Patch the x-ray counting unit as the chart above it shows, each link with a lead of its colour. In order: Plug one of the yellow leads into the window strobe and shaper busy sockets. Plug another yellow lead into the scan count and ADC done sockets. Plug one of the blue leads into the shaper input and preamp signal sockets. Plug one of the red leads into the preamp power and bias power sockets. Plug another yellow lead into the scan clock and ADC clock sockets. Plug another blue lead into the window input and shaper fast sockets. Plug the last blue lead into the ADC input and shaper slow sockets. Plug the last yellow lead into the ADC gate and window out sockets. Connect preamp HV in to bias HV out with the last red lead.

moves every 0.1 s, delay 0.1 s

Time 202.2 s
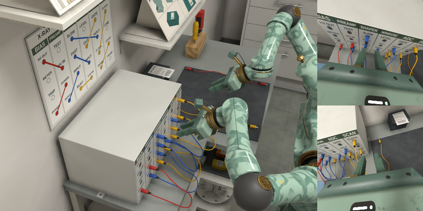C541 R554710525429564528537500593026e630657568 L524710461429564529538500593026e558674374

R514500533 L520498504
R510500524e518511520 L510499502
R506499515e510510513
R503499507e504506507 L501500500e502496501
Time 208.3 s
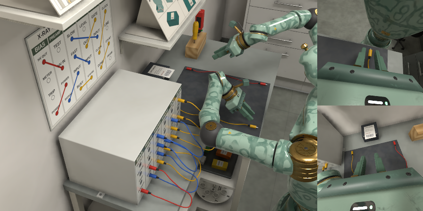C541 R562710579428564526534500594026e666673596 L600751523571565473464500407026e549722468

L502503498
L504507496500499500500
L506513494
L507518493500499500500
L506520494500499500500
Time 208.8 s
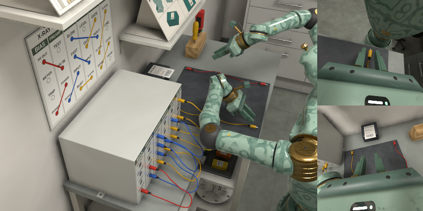C541 R562710579428564526534500594026e666673596 L602755522572564473465500406026e548726466

L504517496
L502512498
L501507500
L500503500
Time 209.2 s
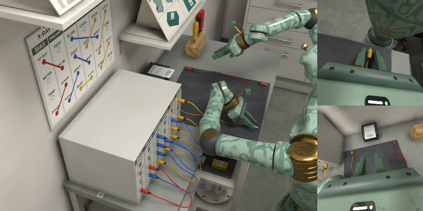C541 R562710579428564526534500594026e666673596 L603761520572564474466500406026e549729465

hold
hold
L500501500500500500474
hold
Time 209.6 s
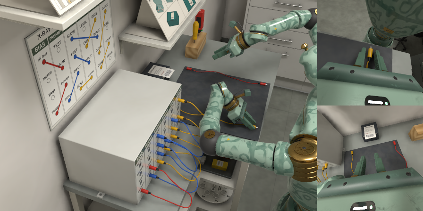C541 R562710579428564526534500594026e666673596 L603761520572564474466500406021e549729465

hold
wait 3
L501497499
R499500499 L500493499501500502500
R496502497 L498488498503501505500
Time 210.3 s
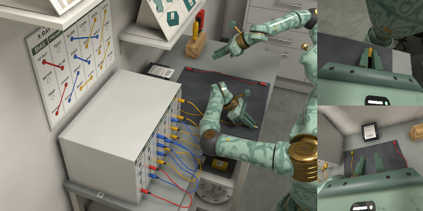C541 R562710579428564526534500594026e666673596 L603761520572564474466500406012e548729465

R491506493 L496486497504503510500
R482513489 L493487495507506518500
R474520484 L491491493510508524500
R467525480 L488493491513509527500
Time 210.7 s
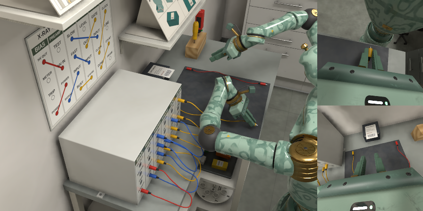C541 R556714576428564526534500594026e658674594 L601756519556579476461500408012e546718465

R462528476 L487495490514509528500e495469495
R459530475 L487495491516509529500e496470494
R459531475 L487495492517509529500e498470495
R460531476 L488495492516509526500
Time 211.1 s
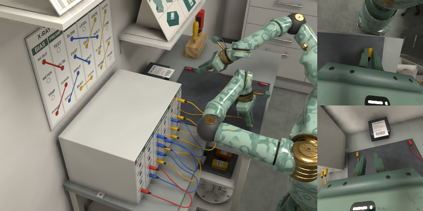C541 R542724568428565526534500594026e643677589 L596755516523597488450501413012e545709463

R461531476 L490495493514508522500
R464532478 L493496495511506516500
R469533481 L496498496507503510500
R475532485 L498499498503502505500
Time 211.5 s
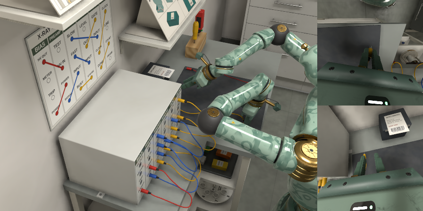C541 R524740557428565526534500594026e623688577 L592753513489599509441500420012e544698461

R481528489
R488520493 L500499500500500500500
R494513495
R498506498
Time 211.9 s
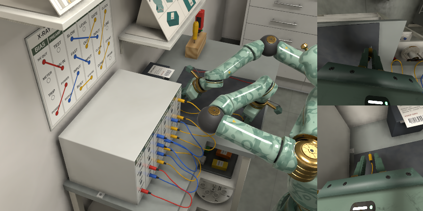C541 R517750553428564526534500594026e617694572 L591753512486598510440500420012e544697460

hold
hold
L501500499
hold
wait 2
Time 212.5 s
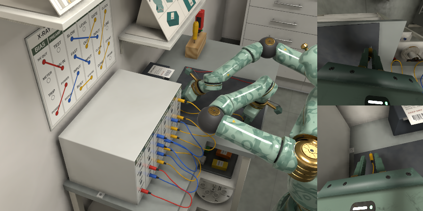C541 R517751553428564526534500594026e617695572 L591753512486598510440500420012e544697460

hold
R498503500
R495507501
R491514503
R488518504
R490520503
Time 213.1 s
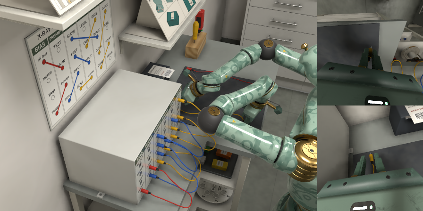C541 R514756554428565526534500594026e614699570 L591753512486598510440500420012e544697460

R494518501
R498513501
R500508500
hold
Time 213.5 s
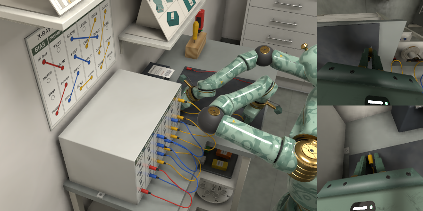C541 R511762555428564526534500594026e613704569 L591753512486598510440500420012e544697460

hold
hold
R500500500500500500474
hold
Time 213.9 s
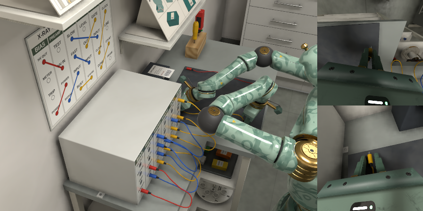C541 R511763555428564526534500594026e613704569 L591753512486598510440500420012e544697460

hold
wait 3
R502494500
R505487500 L500499500
R509474503 L498497498500503499500
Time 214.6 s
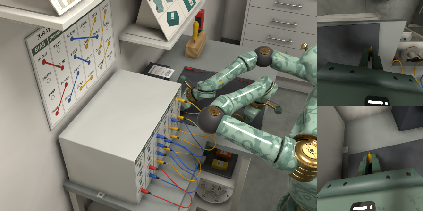C541 R512761555428564526534500594012e614702570 L591753512486599510440500420012e544697460

R513464506 L495495496499508498500
R517454509 L488493490496515496500
R520449511 L480490485494521495500
R521448510 L473486478492526494500
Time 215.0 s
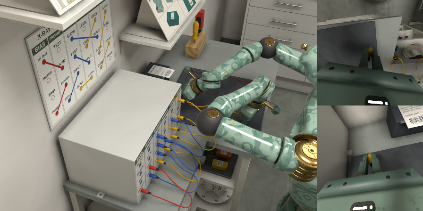C541 R516749557428564526534500594012e618694574 L589751510490599509431500427012e542697456

R521452507 L468484473491530494500
R521461502500502500500 L466484471490532495500
R521470497 L465484470489533496500
R522479493500503500500 L464483470488533498500
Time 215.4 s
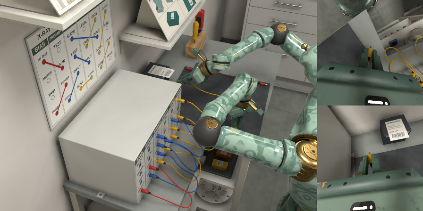C541 R526728560428564527535500594012e629679579 L574745499501600498406500467012e539690436

R522486490500503499500 L464483470488532499500
R522489488500504499500 L465483472488532501500
R521489486500504500500 L467483475488532502500
R520490485500504500500 L470483479488533503500
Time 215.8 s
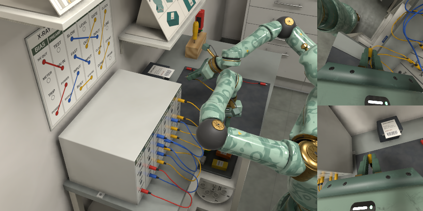C541 R535723556430564530539500592012e633672579 L560738487498598482401500514012e541679427

R520490484500504500500 L472483482489533504500
R519490482500504500500 L473482486489533506500
R518490481501503500500 L476482490490532508500
R518490480500503499500 L479482495491533509500
